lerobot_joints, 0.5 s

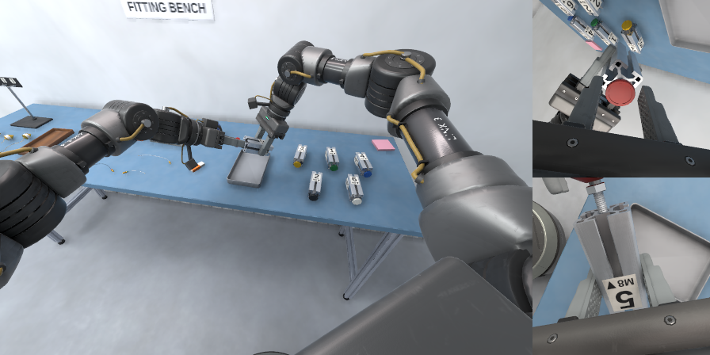R joints 102 34 -105 64 -67 32 35, 660 -268 980, 8 44 -89, 100 2 10, 40. L joints 87 -3 -83 50 -41 24 -94, 655 -191 1027, 6 -86 -50, 93 23 -29, 40. Torso joints 697. Camera 125 -36 1398, 65 -31 -69, -43 -90 0
{"right_j1.pos": 101.9, "right_j2.pos": 33.8, "right_j3.pos": -104.9, "right_j4.pos": 64.5, "right_j5.pos": -67.1, "right_j6.pos": 32.0, "right_j7.pos": 35.0, "right_grip.pos": 36, "left_j1.pos": 87.3, "left_j2.pos": -3.2, "left_j3.pos": -83.3, "left_j4.pos": 50.1, "left_j5.pos": -40.6, "left_j6.pos": 24.1, "left_j7.pos": -94.4, "left_grip.pos": 36, "t1.pos": 697.3}

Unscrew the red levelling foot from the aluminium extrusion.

{"right_j1.pos": 102.0, "right_j2.pos": 33.8, "right_j3.pos": -104.9, "right_j4.pos": 64.5, "right_j5.pos": -67.2, "right_j6.pos": 32.1, "right_j7.pos": 35.0, "right_grip.pos": 0, "left_j1.pos": 92.1, "left_j2.pos": -1.9, "left_j3.pos": -98.3, "left_j4.pos": 54.7, "left_j5.pos": -25.1, "left_j6.pos": 28.5, "left_j7.pos": -140.2, "left_grip.pos": 21, "t1.pos": 696.5}
